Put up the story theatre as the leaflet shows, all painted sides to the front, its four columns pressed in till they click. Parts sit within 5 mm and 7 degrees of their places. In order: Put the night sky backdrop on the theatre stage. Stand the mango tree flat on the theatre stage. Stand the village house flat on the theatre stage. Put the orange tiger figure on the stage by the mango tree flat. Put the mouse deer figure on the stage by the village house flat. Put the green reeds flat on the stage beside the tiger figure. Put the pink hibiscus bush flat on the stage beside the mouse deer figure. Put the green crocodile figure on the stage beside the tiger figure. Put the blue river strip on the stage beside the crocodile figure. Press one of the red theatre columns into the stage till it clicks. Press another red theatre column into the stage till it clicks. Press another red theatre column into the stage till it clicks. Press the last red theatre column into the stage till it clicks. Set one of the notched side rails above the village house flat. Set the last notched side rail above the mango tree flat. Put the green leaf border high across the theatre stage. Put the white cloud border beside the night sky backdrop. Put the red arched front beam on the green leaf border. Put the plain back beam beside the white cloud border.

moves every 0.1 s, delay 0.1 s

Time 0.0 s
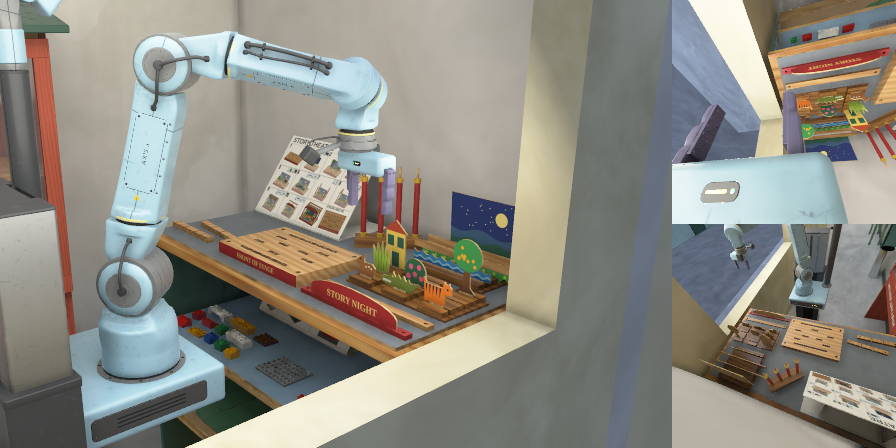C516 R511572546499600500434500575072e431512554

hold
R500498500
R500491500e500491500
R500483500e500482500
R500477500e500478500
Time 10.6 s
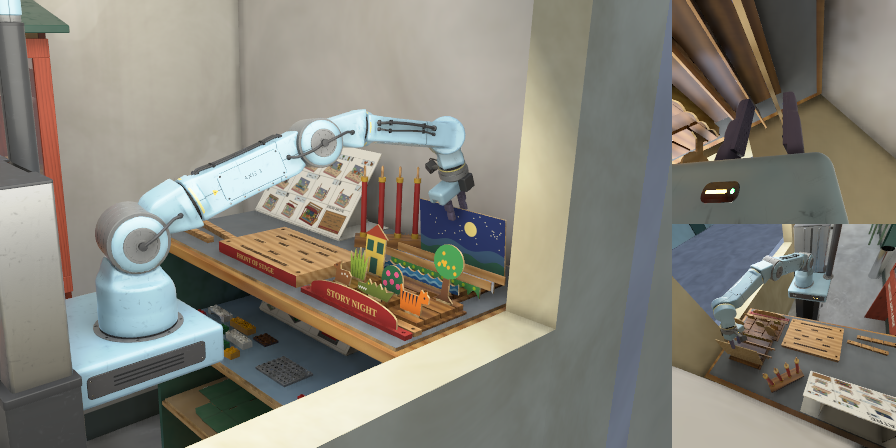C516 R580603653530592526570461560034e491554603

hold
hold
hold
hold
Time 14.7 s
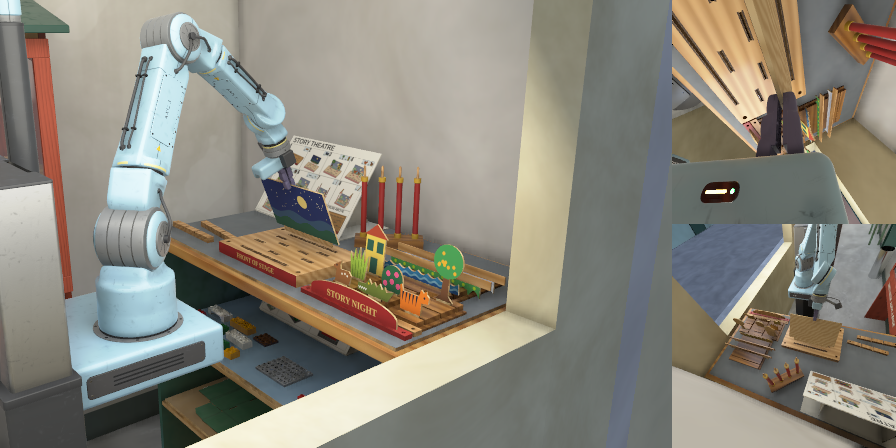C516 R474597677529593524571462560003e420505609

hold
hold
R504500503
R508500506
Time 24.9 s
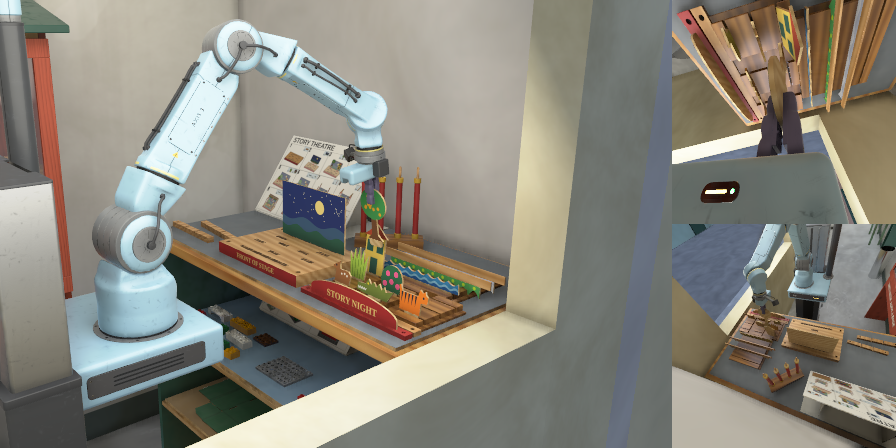C516 R520594635512599509575485565002e449506595

R461507535503500497500
R461507535503500497500e479496508
R461507535502500497500e479497509
R461507535502500497500e478499511
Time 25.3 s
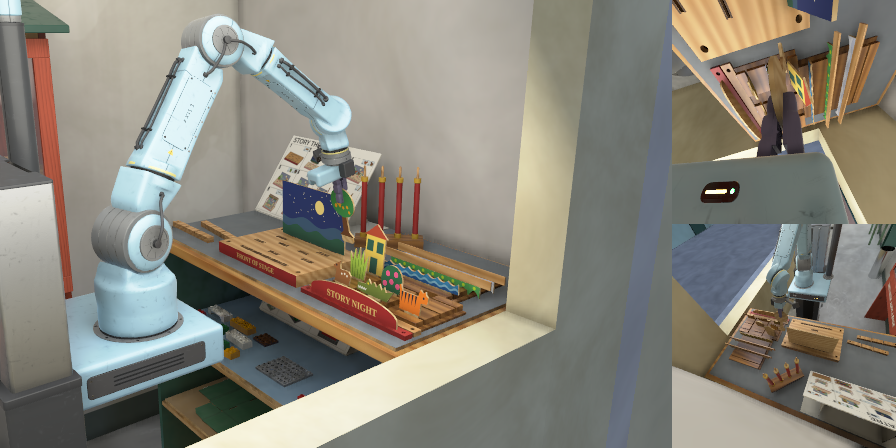C516 R503597650517598513574479564002e440504600

R460507536503500497500
R460507536503500497500
R461507535503500497500
R461507535503500497500
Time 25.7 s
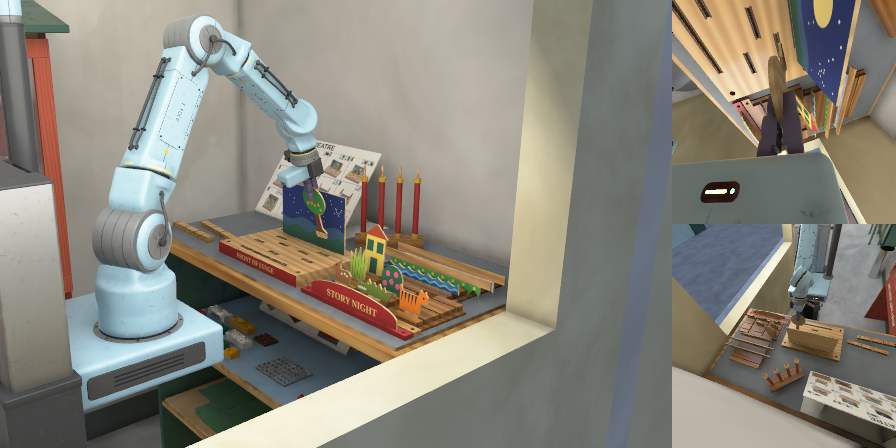C516 R485600666521596517573473563002e430505606

R461507535503500497500
R461507535502500497500
R461507535502500497500
R462507533503500497500
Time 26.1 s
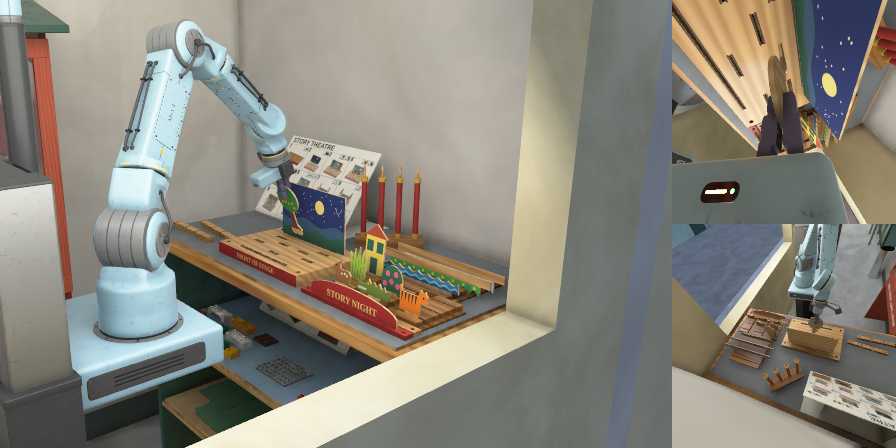C516 R468603681526594520572467562002e418508614

R466507530503500497500
R476512522
R486515513501499499500
R495510504
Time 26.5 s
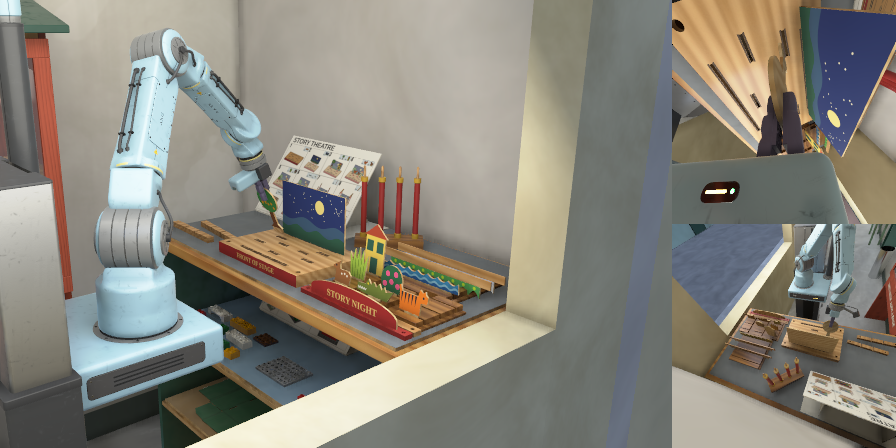C516 R457608691529593523570463561002e410513621

R499503500
hold
hold
R504502503500501500500
R508503506
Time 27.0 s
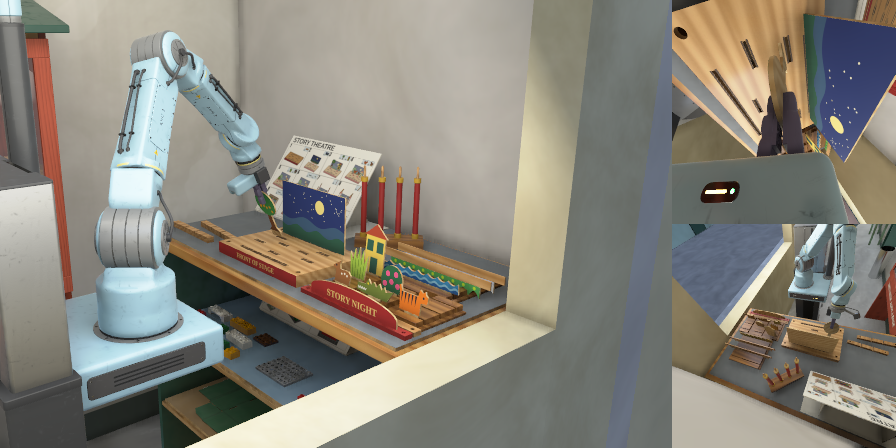C516 R457609691529593524570463561002e410514622

R509505506500501501500
R506505504
R502504502
R500503501
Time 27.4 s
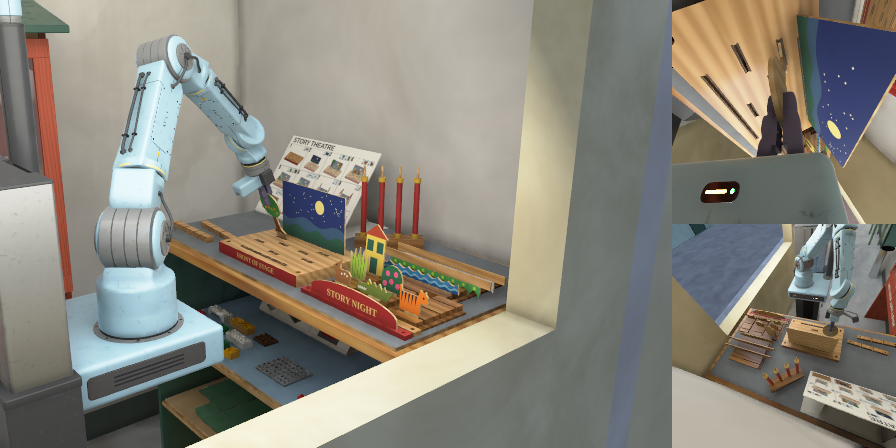C516 R460611694528593523571463560002e413516624

R499501499
R498501498
R501500501497500504500
R506498505493500508500
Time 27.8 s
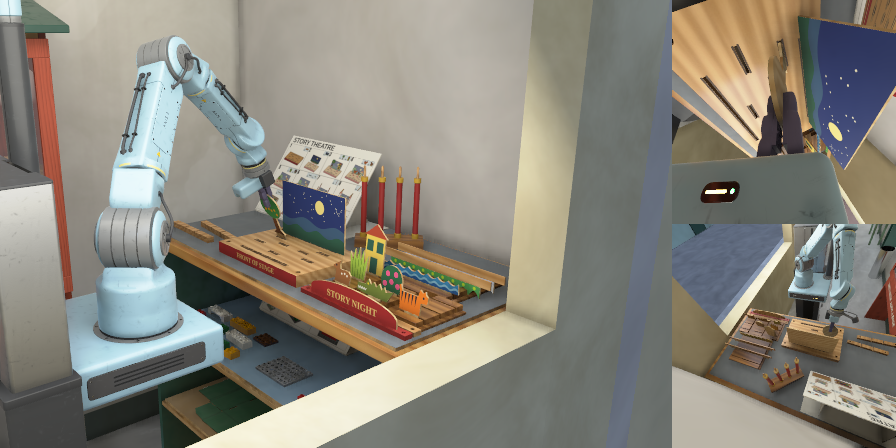C516 R459611693528593523571464560002e414516624

R509498507492500510500
R508499507492500510500
R508499507492500509500
R508500507492500509500
